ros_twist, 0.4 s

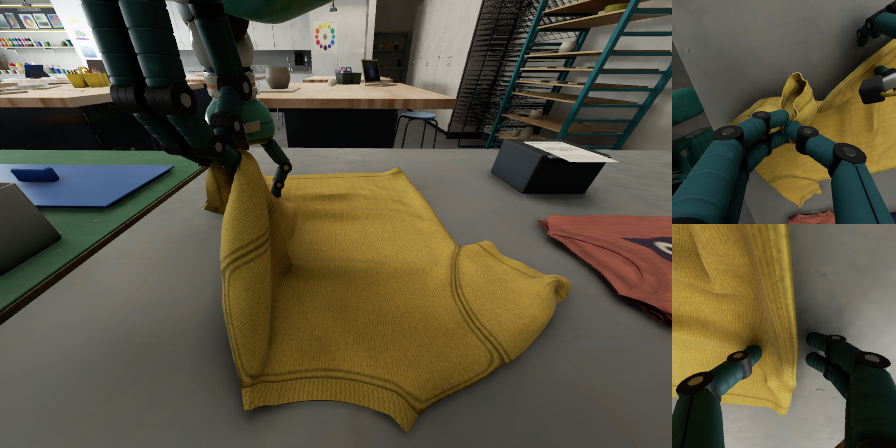R 544 138 20, 9 3 -100, -34 94 0, 44, tips 0 -31 146, 12 30 147, -12 30 147. L 374 97 146, 0 0 -100, 97 -25 0, 0, tips 0 9 144, 12 -3 146, -12 -2 147. Base. Head 0 35. Camera 193 0 198, 82 0 -57, 0 -100 0

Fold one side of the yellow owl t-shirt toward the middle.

right_twist: {linear: {x: 0.004, y: -0.003, z: -0.004}, angular: {x: 0.00, y: 0.04, z: 0.00}}
right_gripper: {position: 0.032}
right_thumb: {thumb_x: 0.000, thumb_y: 0.015, thumb_z: 0.000}
right_index: {index_x: 0.000, index_y: -0.015, index_z: -0.001}
right_middle: {middle_x: 0.000, middle_y: -0.012, middle_z: 0.000}
left_twist: {linear: {x: 0.000, y: 0.000, z: 0.000}, angular: {x: 0.00, y: 0.00, z: 0.00}}
left_gripper: {position: 0.000}
left_thumb: {thumb_x: 0.000, thumb_y: 0.000, thumb_z: 0.000}
left_index: {index_x: 0.000, index_y: 0.000, index_z: 0.000}
left_middle: {middle_x: 0.000, middle_y: 0.000, middle_z: 0.000}
cmd_vel: {linear: {x: 0.000, y: 0.000}, angular: {z: 0.000}}
head: {pan: 0.00, tilt: 0.00}
